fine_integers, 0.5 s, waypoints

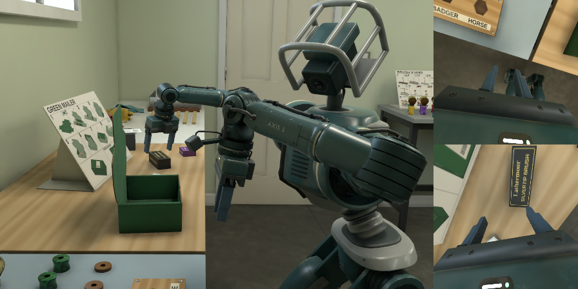R 495 -459 88, 16 -19 -97, -84 -54 -4, 84. L 356 278 141, 18 0 -98, -1 -100 0, 34. Base. Camera 462 1113 481, -11 -97 -23, -99 11 2
49507,-45938,8770,26595,-14600,3593,8419,35620,27785,14104,31275,-119,2797,3428,0,0,0

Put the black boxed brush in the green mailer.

49415,-53399,7654,24489,-17617,2460,8419,35711,27866,14192,31310,-89,2761,3428,-2,-4,-1
